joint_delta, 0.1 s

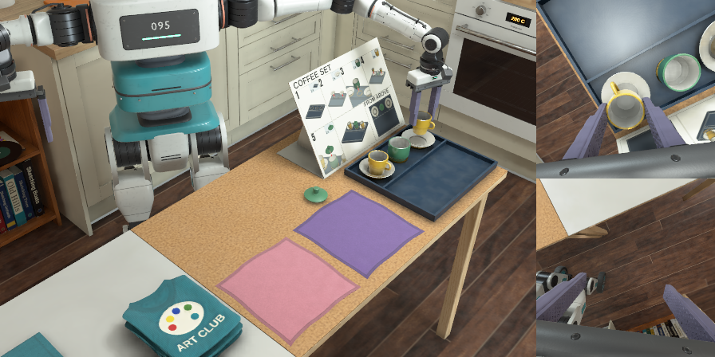R joints 105 80 -83 117 -78 108 -141, 353 -380 1074, 0 0 -100, 0 -100 0, 128. L joints 86 97 -103 57 100 -76 -29, 241 757 884, 0 0 -100, 19 -98 0, 57. Torso joints 392. Base. Camera 1737 -157 1931, -77 22 -61, 27 96 1

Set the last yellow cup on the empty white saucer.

R500500500500500501500500 L499498500496504500499490 B500500500
